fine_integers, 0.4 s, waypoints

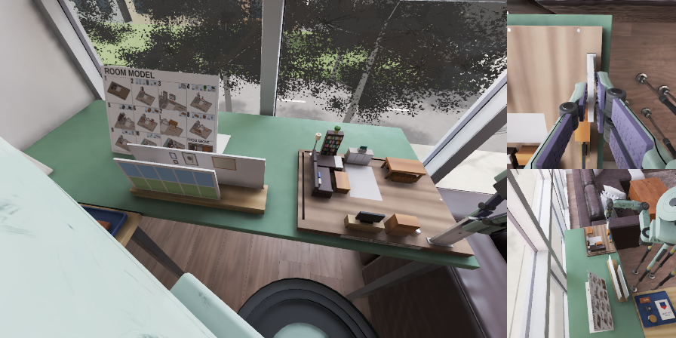R 642 -244 135, 1 0 -100, -91 -42 0, 10. Base. Head 34 48. Camera 221 44 513, 55 37 -74, 56 -83 0
64250,-24386,13512,-26431,16964,-112,1021,0,0,0,5937,8379

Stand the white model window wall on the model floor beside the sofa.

64250,-24387,14413,-26433,16959,-135,2045,2,2,0,5909,8371
